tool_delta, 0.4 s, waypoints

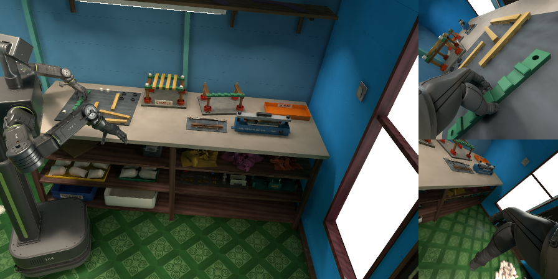R -369 908 1165, 0 100 0, 95 0 32, 81, tips 13 -10 103, 18 89 104, 3 90 105, -11 90 102, -24 88 86. L -804 1162 1943, 0 100 0, -99 0 11, 24, tips 13 -19 105, 18 -55 106, 3 -54 106, -11 -54 102, -23 -57 92. Base. Camera 1184, 5 59 80, 100 -8 0

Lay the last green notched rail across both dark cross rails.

R500500500 L500501481500500500484t500488497i500505499m500503498r501502499l500505500 B500500500
